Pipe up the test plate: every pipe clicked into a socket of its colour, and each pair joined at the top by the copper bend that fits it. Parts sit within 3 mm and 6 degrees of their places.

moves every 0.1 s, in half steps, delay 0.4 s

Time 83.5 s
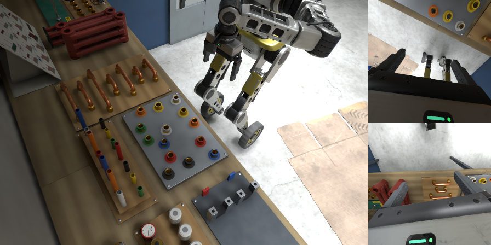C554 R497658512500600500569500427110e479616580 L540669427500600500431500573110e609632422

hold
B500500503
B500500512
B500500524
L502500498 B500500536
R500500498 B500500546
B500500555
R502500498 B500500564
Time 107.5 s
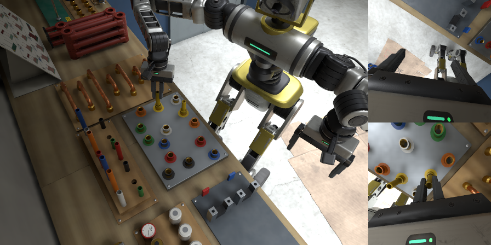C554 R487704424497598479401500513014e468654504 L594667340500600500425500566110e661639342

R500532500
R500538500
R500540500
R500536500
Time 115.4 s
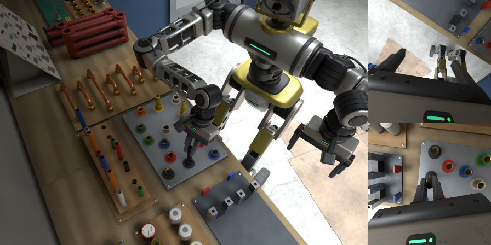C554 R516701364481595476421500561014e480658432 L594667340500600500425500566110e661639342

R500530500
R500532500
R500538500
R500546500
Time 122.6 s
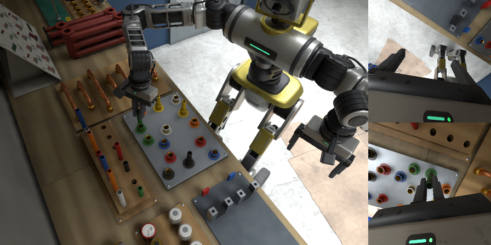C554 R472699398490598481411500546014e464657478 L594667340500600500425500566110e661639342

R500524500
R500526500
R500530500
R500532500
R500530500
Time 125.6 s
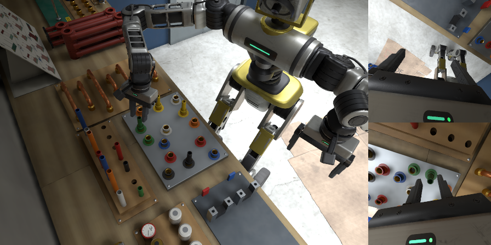C554 R472698397491598481411500546036e464656476 L594667340500600500425500566110e661639342

R512492397491500505500
R511496394491500505500
R511504394491500507500
R511510394489500506500
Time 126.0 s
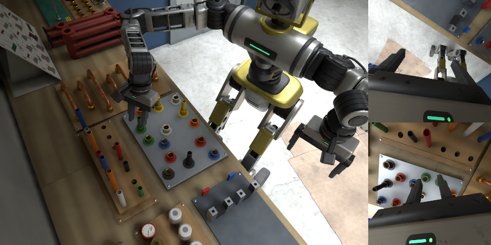C554 R474691380488597477411500546036e466654459 L594667340500600500425500566110e661639342

R510516396489500504500
R510520400491500505500
R508528412491500505500
R507532428491500505500
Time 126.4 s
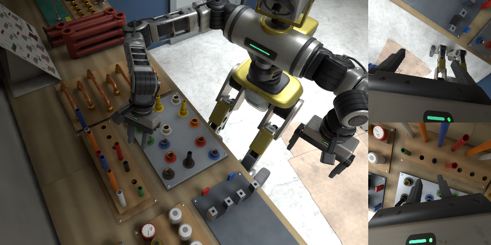C554 R476690358485595471411500546036e474653441 L594667340500600500425500566110e661639342

R503534456
R501530478
R499518492
hold
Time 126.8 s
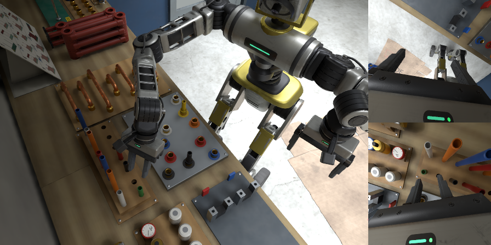C554 R478694340483593467411500546036e482653429 L594667340500600500425500566110e661639342

hold
hold
R498528502
R498552502
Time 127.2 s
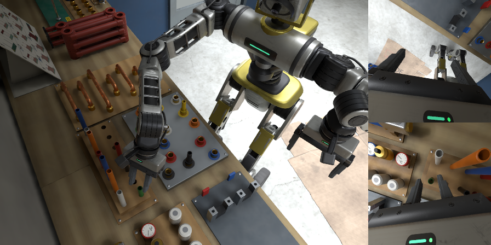C554 R479700333481592464411500546036e487655425 L594667340500600500425500566110e661639342

R500558502
R500542500
R500524500
R500508500
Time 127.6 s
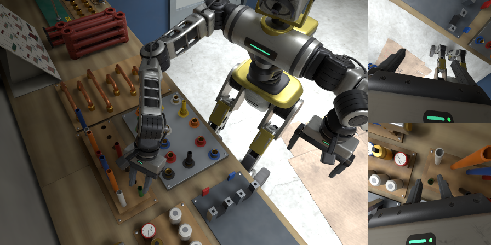C554 R478705333481592464411500546036e487658425 L594667340500600500425500566110e661639342

hold
R500500500500500500464
hold
hold
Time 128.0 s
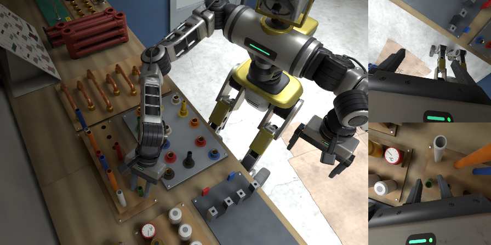C554 R478711333481592464411500546036e487661425 L594667340500600500425500566110e661639342

hold
R500496500
R500476500
R500452500
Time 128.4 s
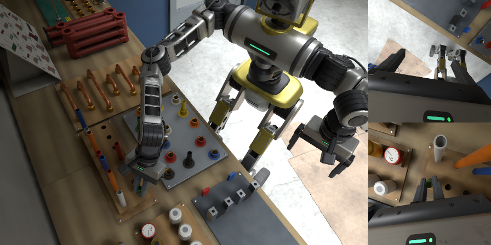C554 R478711333481592464411500546014e487661425 L594667340500600500425500566110e661639342

R501440508
R501440518
R501446545
R501456573
R500468591
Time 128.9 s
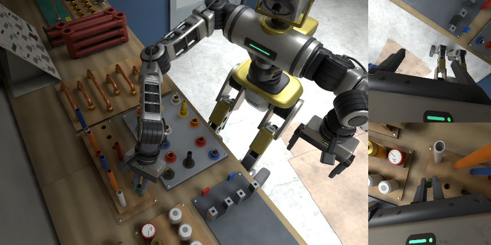C554 R478704334481591464411500546014e486657426 L594667340500600500425500566110e661639342

R501478599
R502488602
R502496602
R502506602
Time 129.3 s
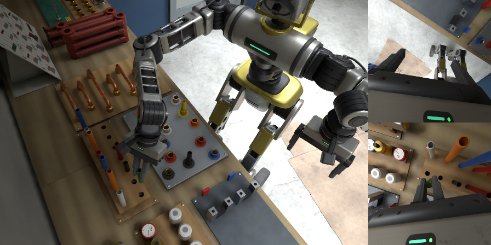C554 R479694345481591464411500546014e476654438 L594667340500600500425500566110e661639342

R503516600
R502526587
R502532567
R502532541
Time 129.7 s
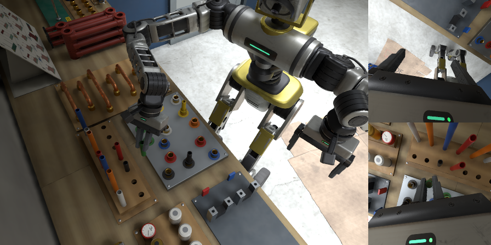C554 R479691366481591464411500546014e467655456 L594667340500600500425500566110e661639342

R501528520
R501516508
hold
hold
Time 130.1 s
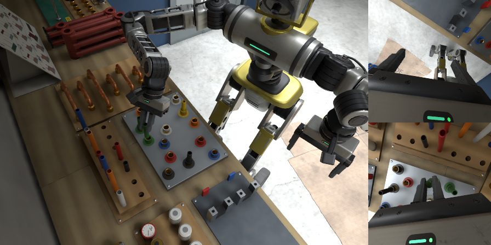C554 R480696382481591464411500546014e465658468 L594667340500600500425500566110e661639342

hold
R500510498
R500520498
R500526498
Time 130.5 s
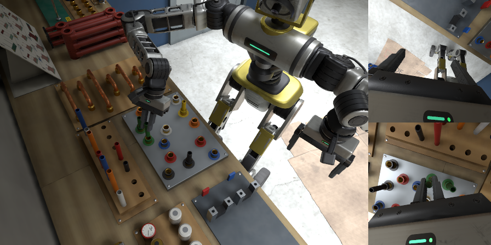C554 R480699385481592464411500546014e465659471 L594667340500600500425500566110e661639342

R500528500
R500530500
R500538500500500500500
R500550500
R500544498
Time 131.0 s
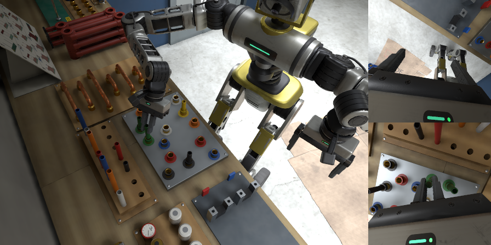C554 R480703384481592464411500546014e465661471 L594667340500600500425500566110e661639342

R500536500
R500544498e502510502
R500546500
R500544500
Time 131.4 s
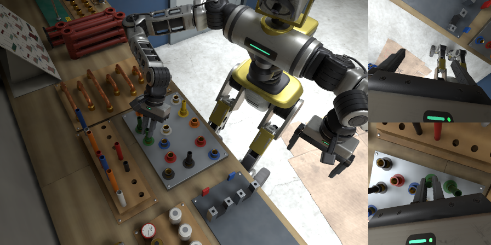C554 R480708385481591464411499546014e465663472 L594667340500600500425500566110e661639342

R500532500
R500516500
R500506500
R500498500
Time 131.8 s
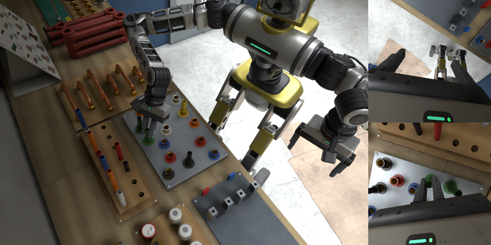C554 R480708385480591463411499546014e465662472 L595666340500600500425500566110e661639342

R500496500
hold
hold
R500498500500500498522
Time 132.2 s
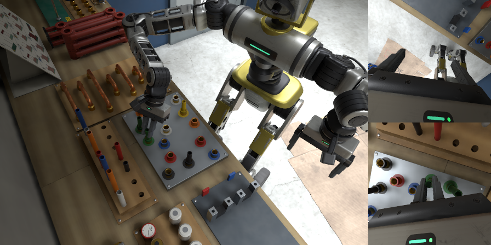C554 R480708385480591463411499546014e465662472 L594667340500600500425500566110e661639342

R500500500
hold
R502496500
R502472500
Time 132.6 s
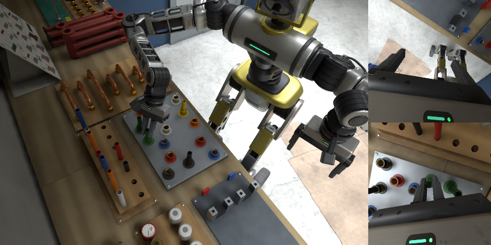C554 R480708384481591463411500546032e465662472 L594666340500600500425500566110e661639342

R500446498
R494430489500508500500
R488428476500516500500
R475438454502526500500
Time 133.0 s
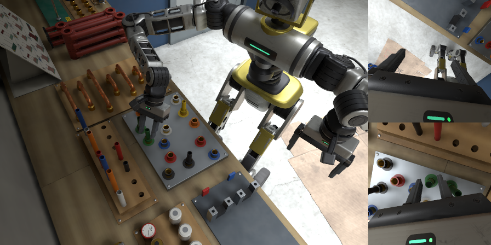C554 R480706385481591464411500546036e465661472 L594667340500600500425500566110e661639342

R466452432502534500500
R460470419500538500500
R457486416500538500500
R456506418500538502500
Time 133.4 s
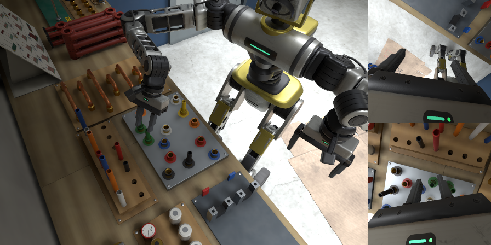C554 R478692381479591465415500553036e465657468 L594667340500600500425500566110e661639342

R463524427500534502500
R476542450498524502500
R486556475498516502500
R493554491
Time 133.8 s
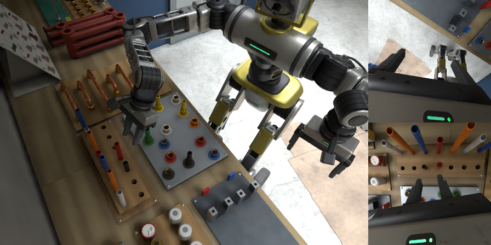C554 R468687362470592475436500576036e471652445 L594667340500600500425500566110e661639342

R496540497
R500520500
hold
hold
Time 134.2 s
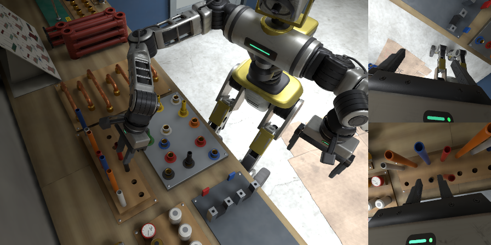C554 R464696355466592478446500584036e476654438 L594667340500600500425500566110e661639342

R500526500
R500552500
R500556500
R500542500
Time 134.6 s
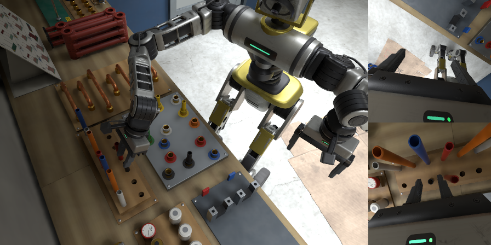C554 R464700355466591478446500584036e476657438 L594667340500600500425500566110e661639342

R502524500
hold
R500500500
R500500500500500500464
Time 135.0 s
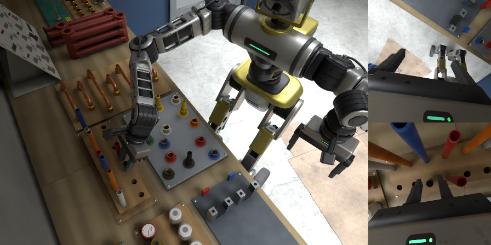C554 R464710355466591478446500584036e476662439 L594667340500600500425500566110e661639342

hold
hold
hold
R500496500
